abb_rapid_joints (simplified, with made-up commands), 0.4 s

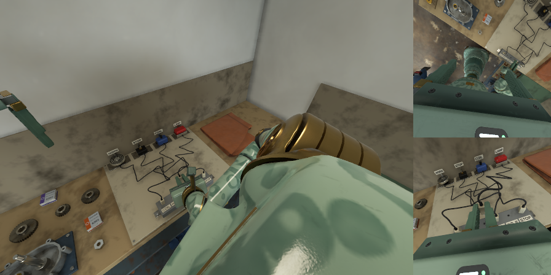R joints 18 54 -77 130 10 -123 -32, 336 -297 121, 77 -43 -47, -48 -88 1, 13. L joints 126 5 -101 81 159 -108 107, 409 -24 462, 0 0 -100, 0 -100 0, 110. Torso joints 476. Base. Camera 73 -70 649, 39 -61 -68, -84 -54 0
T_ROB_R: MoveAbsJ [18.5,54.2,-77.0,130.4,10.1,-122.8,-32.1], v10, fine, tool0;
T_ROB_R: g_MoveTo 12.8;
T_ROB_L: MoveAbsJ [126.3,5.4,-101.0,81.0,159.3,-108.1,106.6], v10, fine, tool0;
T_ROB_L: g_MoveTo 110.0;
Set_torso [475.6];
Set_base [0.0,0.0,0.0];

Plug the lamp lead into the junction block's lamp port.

T_ROB_R: MoveAbsJ [17.3,48.2,-83.4,117.3,-1.6,-122.2,-24.5], v150, fine, tool0;
T_ROB_R: g_MoveTo 0.0;
T_ROB_L: MoveAbsJ [126.4,5.4,-101.0,81.0,159.3,-108.1,106.6], v10, fine, tool0;
Set_base [0.1,0.1,0.0];
